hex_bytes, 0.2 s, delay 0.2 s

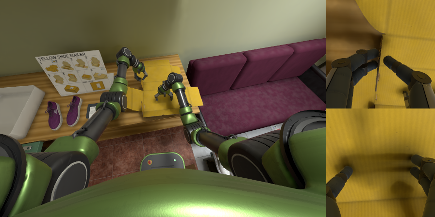R 8 758 474, 1 100 1, 99 -1 12, 100, tips 0 -58 145, 12 59 146, -12 59 146. L -175 692 624, 0 100 0, 99 0 12, 8, tips 0 13 145, 12 -12 147, -12 -12 147. Base. Camera 776, 0 89 45, 100 0 0

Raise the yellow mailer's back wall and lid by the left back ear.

8008008008008008003988008008008008008008008008007C080576F8039777FFFFF8007F0800800814800800812801800800800
